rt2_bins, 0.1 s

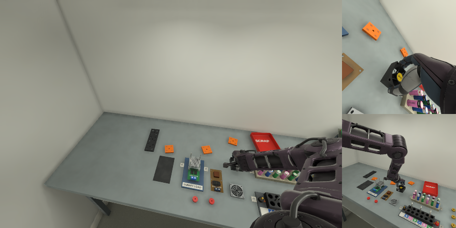R 353 -508 66, -11 -17 -98, 83 -56 0, 55, tips 12 6 105, 20 74 105, 6 74 105, -8 33 49, -18 34 44. Base. Camera 128 -39 758, 69 -30 -66, -41 -91 0

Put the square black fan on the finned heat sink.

0 130 132 142 128 128 128 128 128 128 128 128 128 128 128 128 128 128 128 128 128 128 128 128 128 128
